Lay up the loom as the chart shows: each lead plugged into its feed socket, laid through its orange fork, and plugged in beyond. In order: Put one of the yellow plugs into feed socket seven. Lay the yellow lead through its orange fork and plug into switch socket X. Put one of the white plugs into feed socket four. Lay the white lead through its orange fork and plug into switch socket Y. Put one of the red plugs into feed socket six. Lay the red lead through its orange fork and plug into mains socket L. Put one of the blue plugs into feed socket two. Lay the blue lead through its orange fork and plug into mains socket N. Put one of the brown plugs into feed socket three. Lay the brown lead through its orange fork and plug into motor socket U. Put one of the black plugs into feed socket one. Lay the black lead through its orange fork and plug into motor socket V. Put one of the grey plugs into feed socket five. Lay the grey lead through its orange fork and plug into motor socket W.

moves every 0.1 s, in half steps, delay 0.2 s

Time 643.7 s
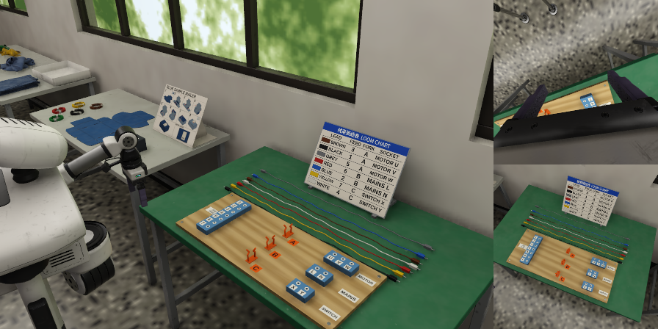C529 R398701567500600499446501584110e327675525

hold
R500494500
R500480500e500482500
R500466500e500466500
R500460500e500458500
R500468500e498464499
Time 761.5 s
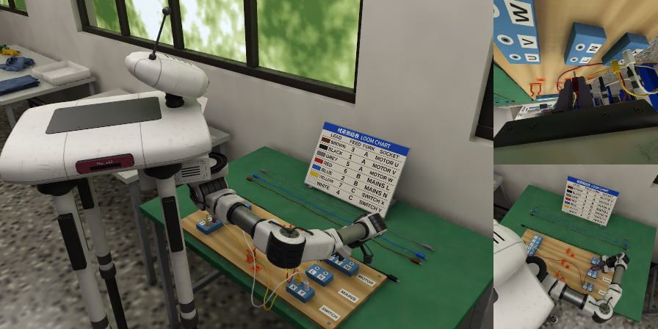C529 R554746534433571523468501405012e521681469

R497524497
R499528497
R499528497
R501526498
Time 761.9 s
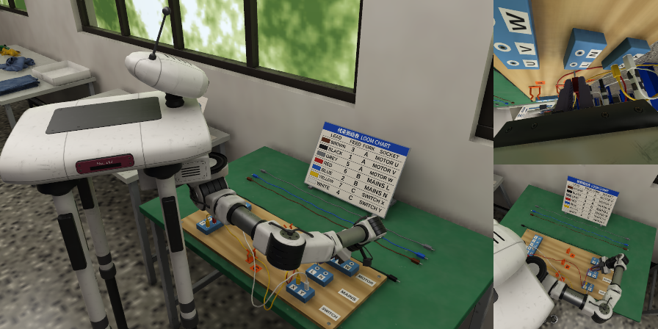C529 R554750533433571523468501405012e521683469

R500526500
R501526498
R500524500
R500524500
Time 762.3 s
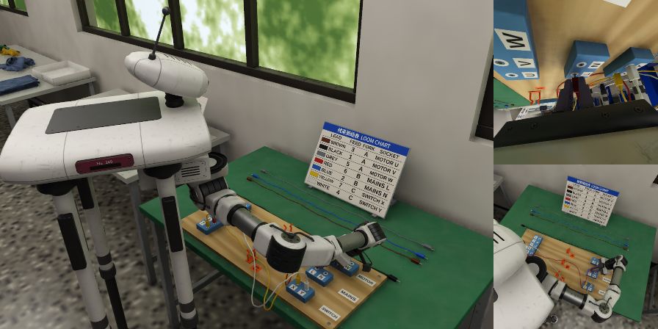C529 R554754533433570524467501405012e522685470

hold
hold
R498508499
R498504499
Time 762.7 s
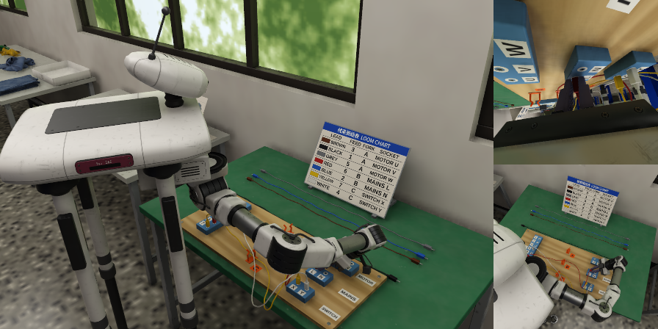C529 R554756533432569524468501405012e522686470

R498500499
R498496499
hold
hold
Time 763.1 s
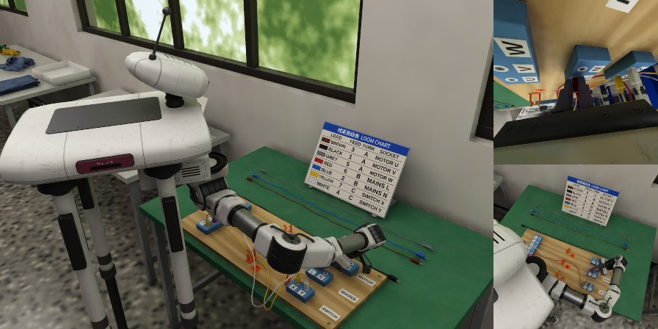C529 R554755533433570524467501405012e522686470

R500496500500500500510
R500496500500500500509
hold
hold
hold
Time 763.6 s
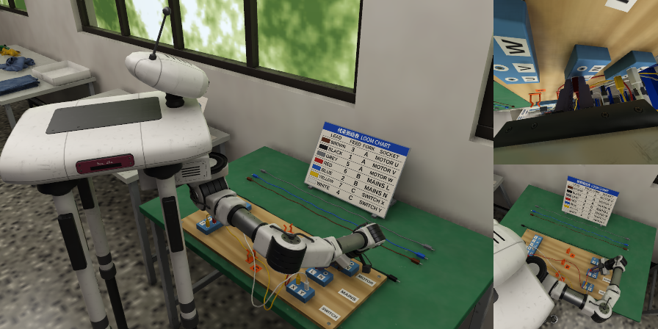C529 R554755533434571524467501406013e522686470

hold
R503496499
R506488496
R513472495
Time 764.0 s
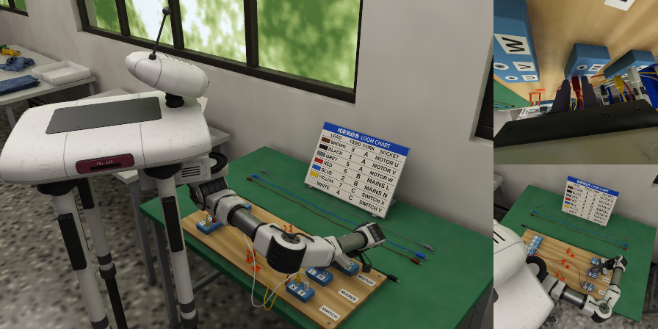C529 R554755533434571524467501406021e522685470

R522454494
R524442499503496499500
R518436508506492496500
R508434523511486494500
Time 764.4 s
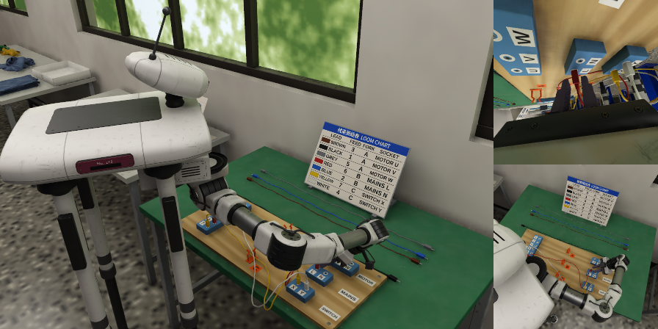C529 R556749532434571524467501406021e522682470

R496434540515480489500
R488438554521476487500
R485444563523474486500
R480452568523472486500
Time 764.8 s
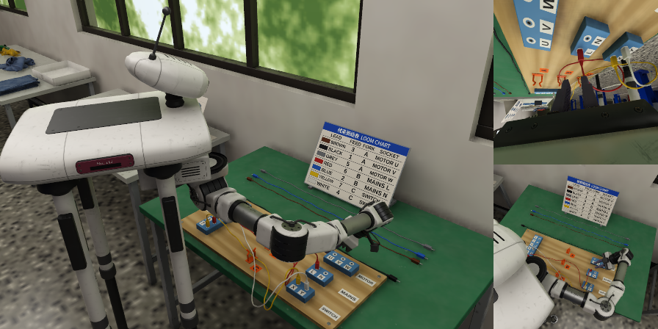C529 R559736536435573523477509403021e524677471

R478460573523472486500e514508512
R478470578525474487500
R479478582525474487500
R475484585524472484500
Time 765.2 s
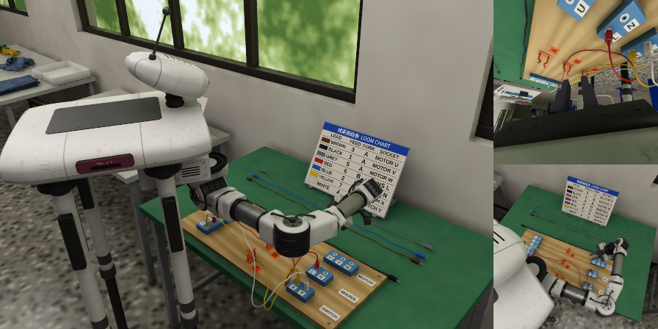C529 R555725550439576522498527404021e526675473

R474492589524472484500
R476494590524472484500
R476494590525472487500
R476496590525474487500
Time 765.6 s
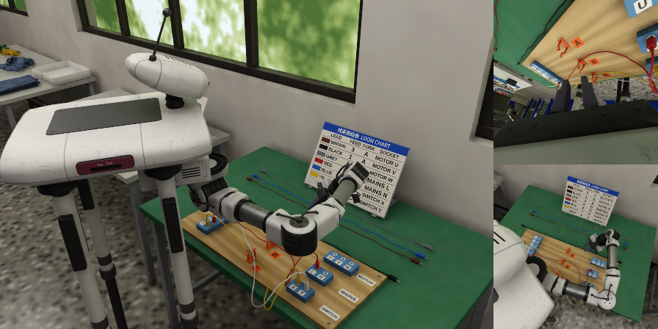C529 R550722568443578524520542411021e532679479

R474498589524474484500
R475498587524472484500
R475498587524472484500
R476500588526474485500
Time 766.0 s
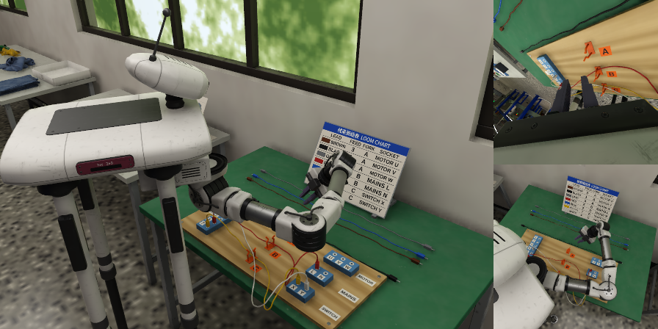C529 R545721587446580526542553426021e540683488

R476502588526474485500
R475506587524472484500
R475506585524472484500
R477506586524474484500
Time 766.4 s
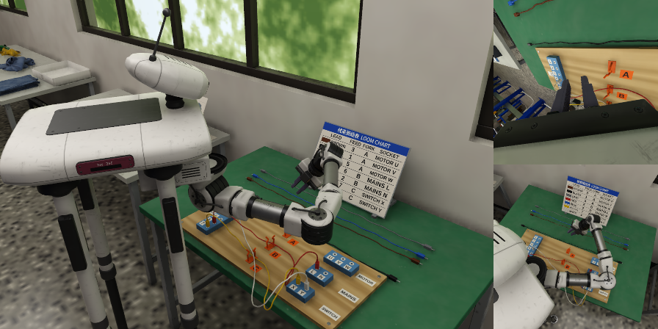C529 R540721605449581530561558447021e546686500

R477508586524474484500
R475510585524474484500
R475512585526472485500
R476512583526472485500
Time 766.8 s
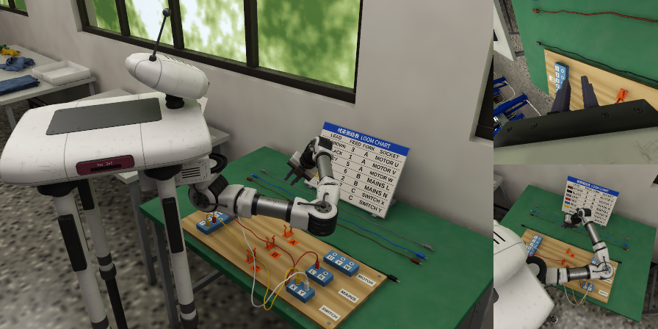C529 R535723623452581534576558470021e552690514

R476514583523474486500
R476516583524474484500e503526571
R476518583524474484500
R477518581524474484500
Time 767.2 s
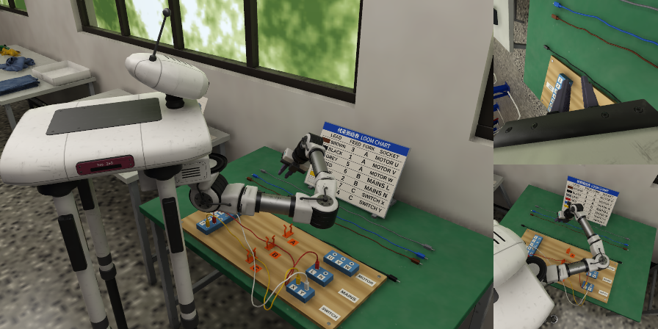C529 R529725640453580538585552496021e554694528

R477520581524472484500
R477518581524472484500
R477518581526474485500
R477518581526474485500
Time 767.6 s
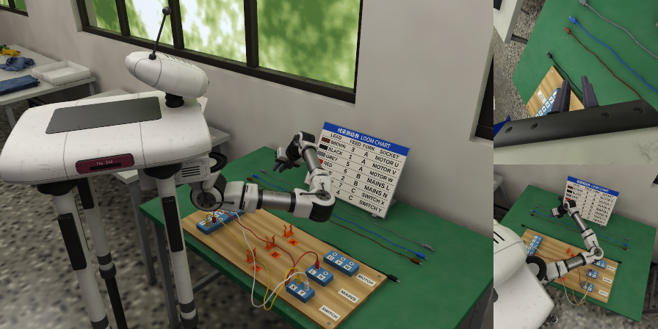C529 R524729658454578542589540522021e554698543

R477518581524474484500
R476518583524474484500
R475518581524474484500
R477522577523476486500
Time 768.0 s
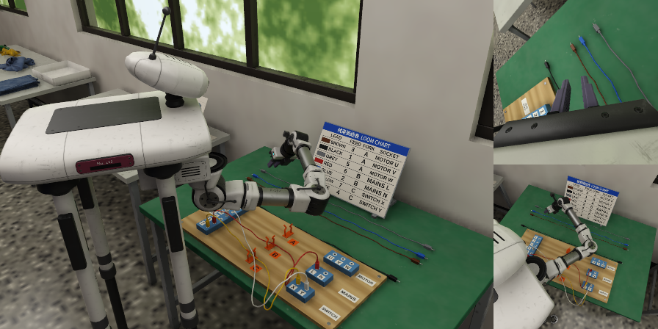C529 R519734677453575547585523548021e551702561

R477528571521478487500
R476534562517482490500
R478542554512488492500
R478548543509492495500
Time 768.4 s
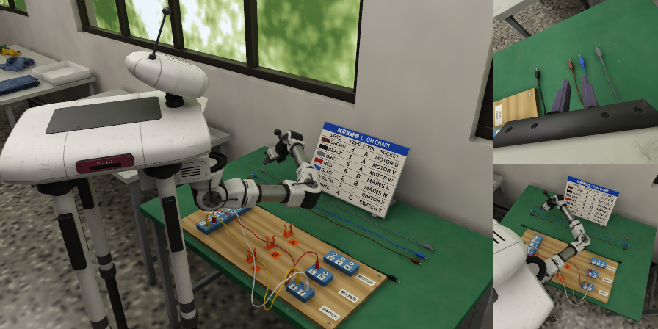C529 R514739692452572550576506565021e545706574

R480554533506496496500
R484548524
R488536514
R492520508500500500500
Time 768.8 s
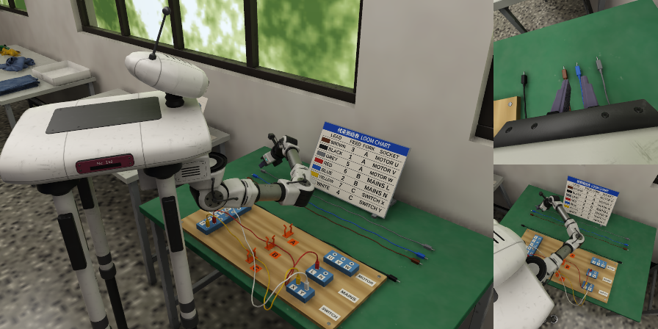C529 R509748700451571551572500569021e542709580

R497510503
hold
hold
hold
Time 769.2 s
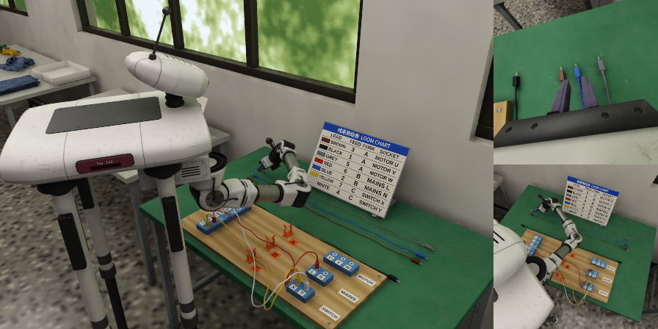C529 R508753702451571551572500569021e540711582

R493506506
R487516516
R475530529
R468540534
R472542530
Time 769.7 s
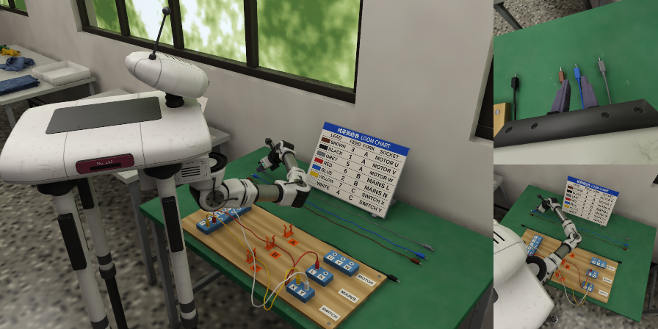C529 R506756704451571551572500569021e537712585

R483538521
R491528511
R495520507
hold
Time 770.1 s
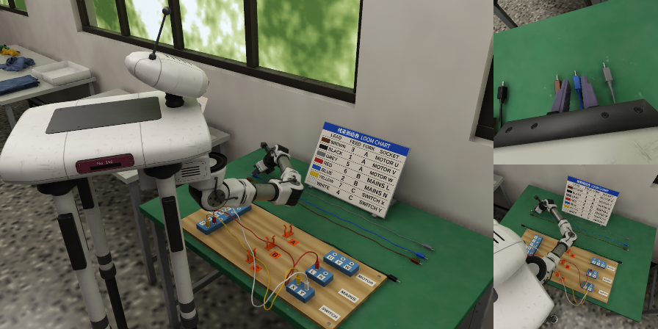C529 R501763710451571551572500569021e533714589

R500502500
hold
R500500500500500500479
hold
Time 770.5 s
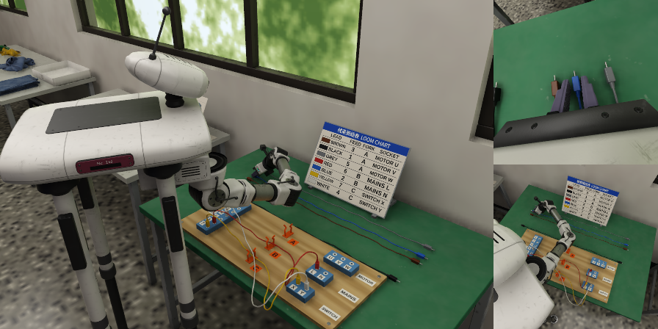C529 R500766710451571551572500569021e532715590

hold
hold
hold
hold
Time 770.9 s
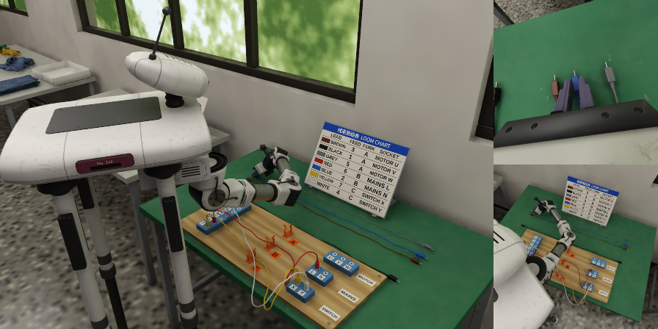C529 R500766710451571551572500569012e532715590

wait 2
R500486500
R502470496497500497500
R507450488491500490500
R509440478483500484500
R506438464474500478500
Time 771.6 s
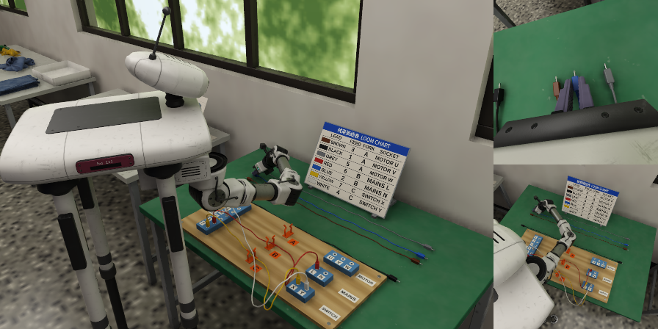C529 R501762710452572550572500569012e534711590

R499446450470498472500
R491454438470498472500
R484462428470500472500
R480466422468500472500e508440501
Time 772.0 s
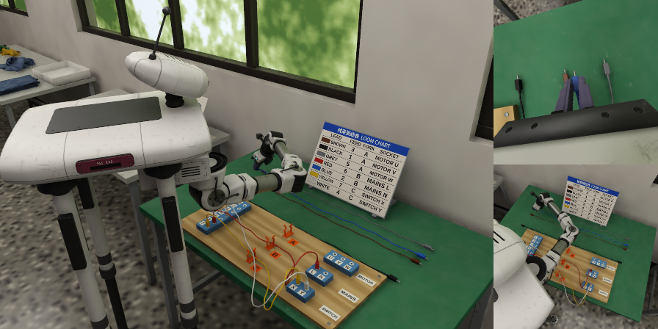C529 R502751703464585538572500569012e538699591

R479464420468500472500e502442505
R479464420468500472500e498438510
R479464420468500472500
R477464421468500474500
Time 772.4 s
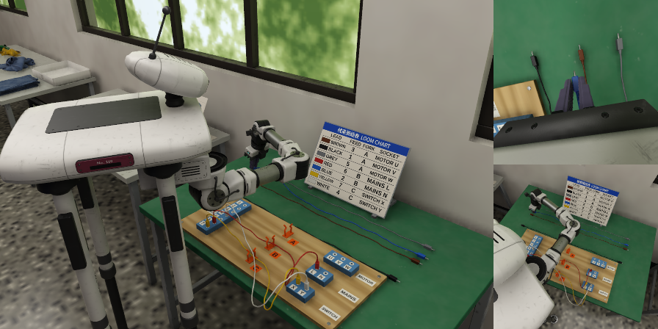C529 R499743688482597519572499569012e540686591

R477462421470500474500
R477468421470500472500
R477474419468500472500
R477484419468500472500e472454525
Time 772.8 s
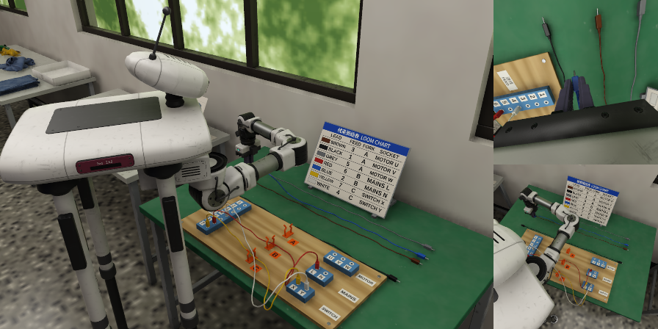C529 R494735671502600499572500569012e539673594

R477492421468500474500e465442527
R477500421468500474500e461440527
R477506419468500472500e455446531
R477516419468500472500e458470532
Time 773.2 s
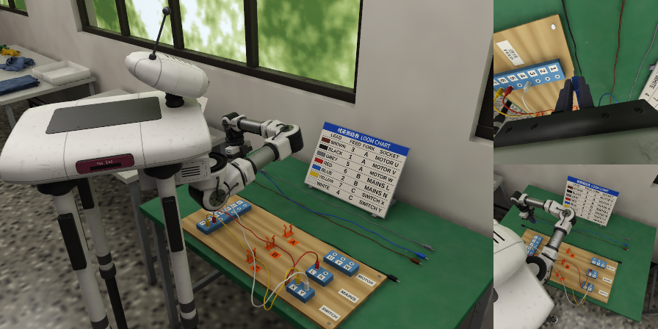C529 R490731655522595478572499569012e534662598

R477524421470500474500e461496536
R479534431473502476500e463508537
R483538443478502480500e457498536
R486542460484500487500e464504530
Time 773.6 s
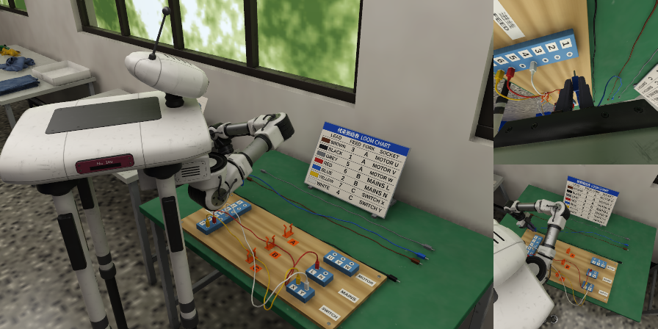C529 R486734638540582459572500569012e525656604

R492544477490500492500
R498538490
R499526497
R498514499
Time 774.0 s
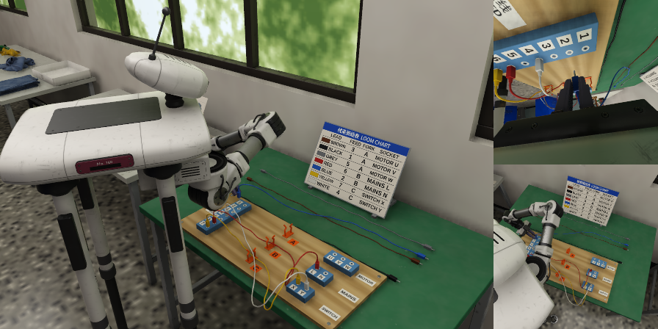C529 R483743629549570449572500569012e518659611

hold
hold
hold
R500506500
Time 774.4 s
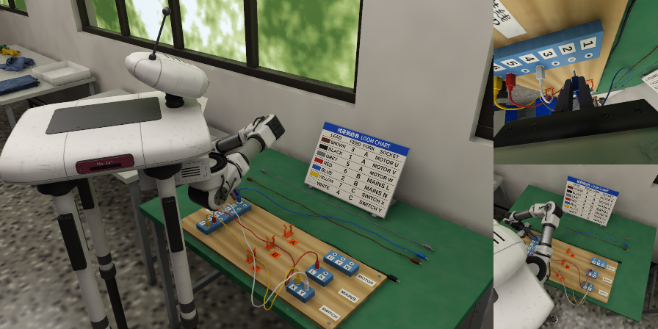C529 R483746629549571449572500569012e518660612

R499514502
R497522503
R497526503
R497528501
R500526500
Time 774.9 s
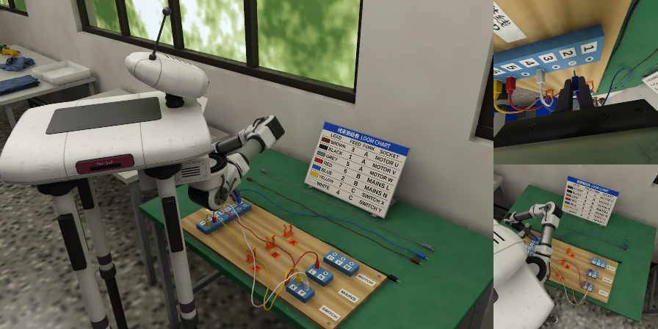C529 R483748629549571449572500569012e518662612

R500524500
R502524501
R502522501
R502522501
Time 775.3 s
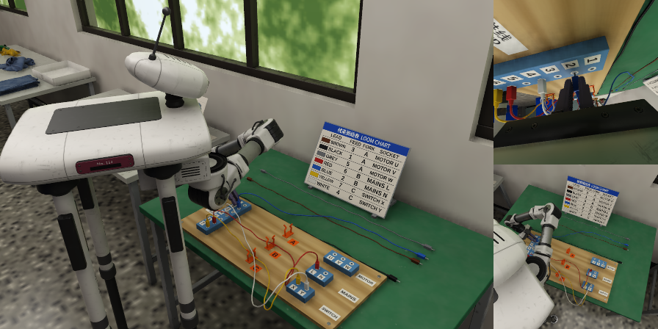C529 R482753629549570449572500569012e517665614

R502516501
hold
R502508501
R502504501
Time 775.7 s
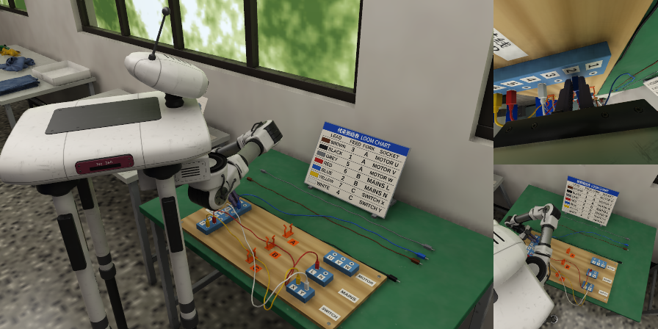C529 R482755630550569448572500569012e516667614

R502500501
R502498501
R502496501
hold
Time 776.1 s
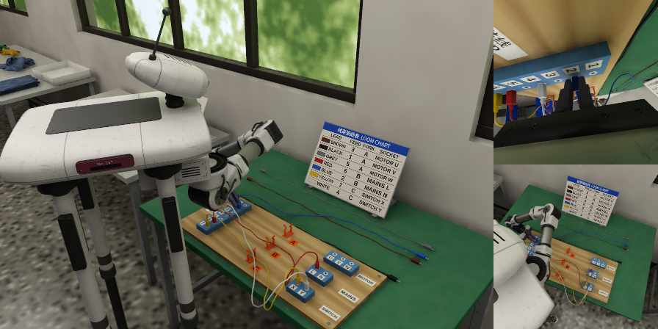C529 R482755629549570449572500569012e517666614

hold
R500496500501500498510
R500496500501500498509
hold
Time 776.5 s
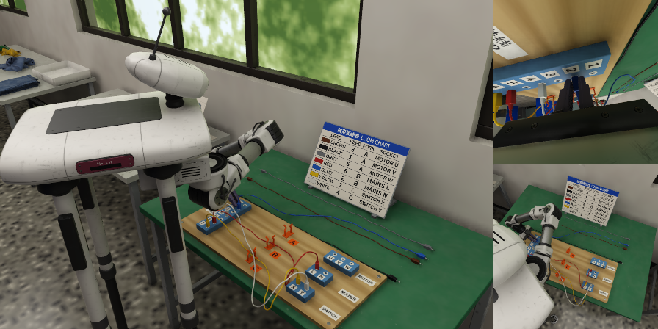C529 R482755629548571449572500569012e517666614

R500498500
R499496502
R496488505
R489472511
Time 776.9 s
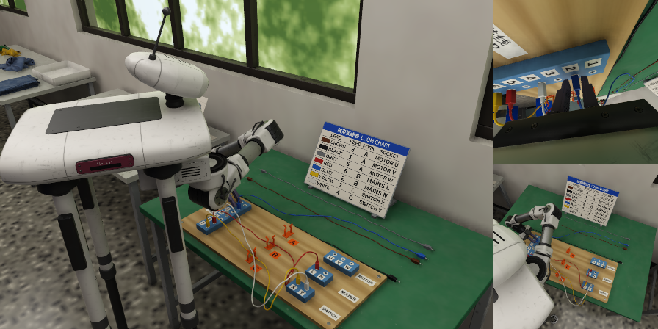C529 R482754629549571449573499569021e517666614

R484454517
R487442516501502498500
R497438512504508495500
R514436502508514490500
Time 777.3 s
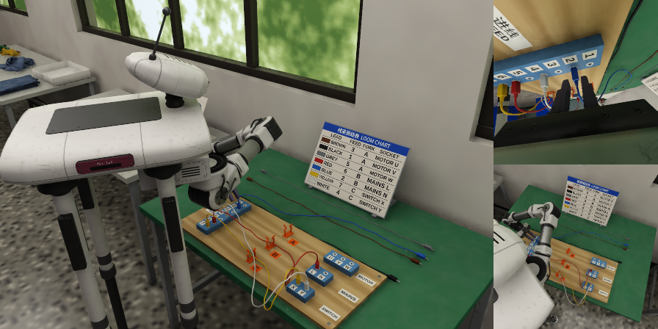C529 R480747632549571449573499569021e516663614

R532438492513520484500
R544442482517526481500
R553446477519528480500
R558452474519528480500
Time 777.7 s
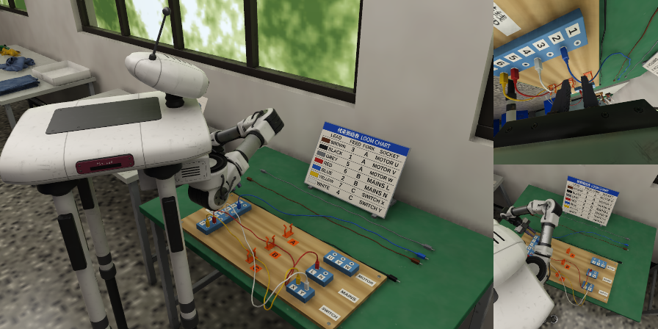C529 R485733631549571449581485557021e518650608

R563460474519528480500
R567468474519528480500
R571476471517530479500e540482445
R573484470517530479500e544488442
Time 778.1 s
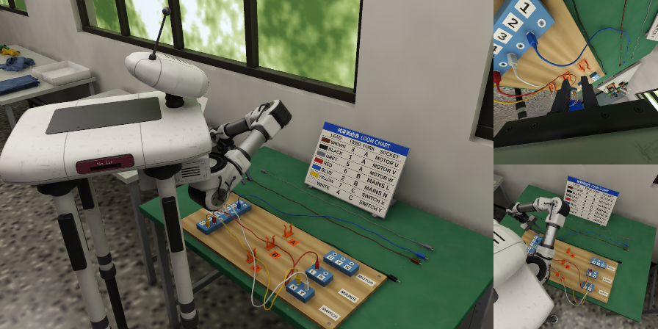C529 R496725627549571450586469539021e523642600

R576490469519528480500e540488441
R577492467519528480500e541496437
R577492467519528480500e540500436
R578494468519528480500e530492439
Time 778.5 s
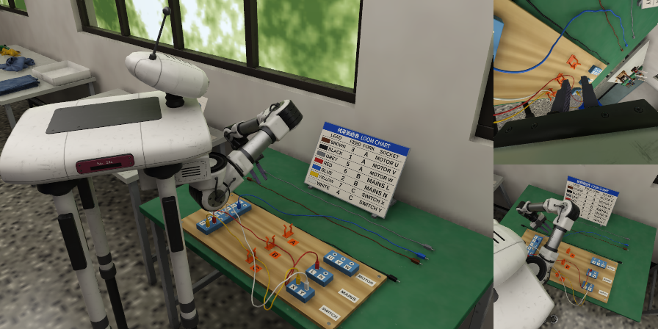C529 R512721620549571449586452516021e531638587

R578494468520528478500e530496439
R577494467520528478500e532508438
R577496467519528480500
R578498468519528480500
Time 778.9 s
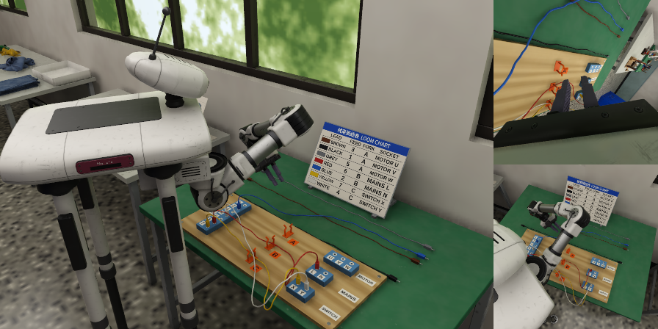C529 R528720613549571449579439490021e538637574

R578498470517528479500e521506444
R576500469517528479500e526520442
R576502469519528480500e520514446
R576504469520528478500
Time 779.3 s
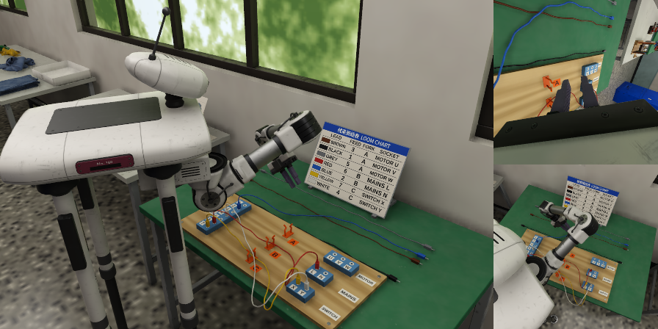C529 R544719607549571449565431467021e543638561

R574504468520528478500
R574506468519528480500
R573508470519528480500
R573508470519528480500e511518457
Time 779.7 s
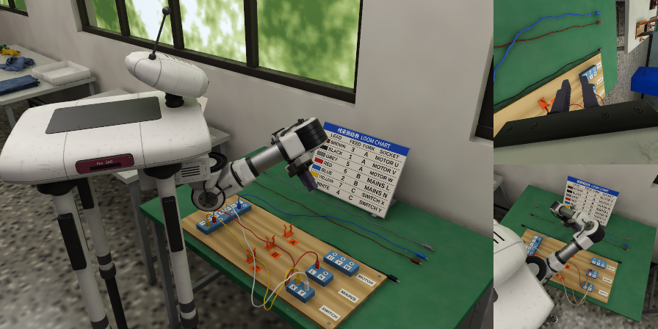C529 R560720600549571449545429445021e546639551

R573510470520526478500e518536451
R573512470520528478500e517534455
R573514470519528480500
R573514470519528480500
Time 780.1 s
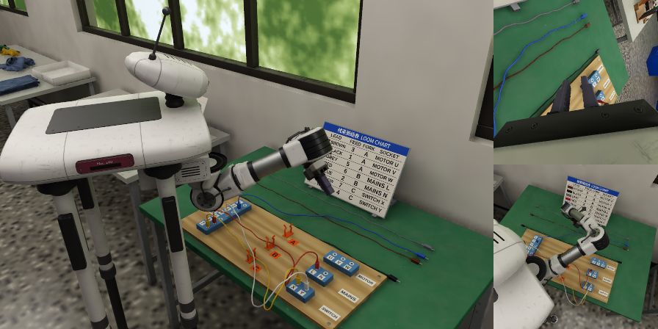C529 R577723593549571449518435427021e549645539

R571516469519528480500
R571516471520528478500
R571516471520526478500
R571516471520526478500
